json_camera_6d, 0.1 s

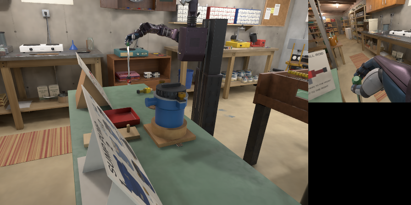R -197 -445 1497, -29 89 -35, -93 -17 33, 16, tips 12 22 104, 20 50 106, 5 51 105, -8 35 48, -18 34 44. Base. Camera 1245, 3 -93 -37
{"arm": {"position": [-0.197, -0.445, 1.497], "rotation": [-0.237, -0.420, -0.876, -0.927, -0.171, 0.333], "gripper": 0.016, "thumb": [0.012, 0.022, 0.104], "index": [0.020, 0.050, 0.106], "middle": [0.005, 0.051, 0.105], "ring": [-0.008, 0.035, 0.048], "little": [-0.018, 0.034, 0.044]}, "base": [0.000, 0.000, 0.000]}

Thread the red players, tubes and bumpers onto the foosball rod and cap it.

{"arm": {"position": [-0.197, -0.439, 1.500], "rotation": [-0.237, -0.419, -0.876, -0.927, -0.172, 0.333], "gripper": 0.001, "thumb": [0.013, 0.035, 0.101], "index": [0.019, 0.043, 0.104], "middle": [0.005, 0.045, 0.103], "ring": [-0.008, 0.035, 0.048], "little": [-0.018, 0.034, 0.044]}, "base": [0.000, 0.000, 0.000]}
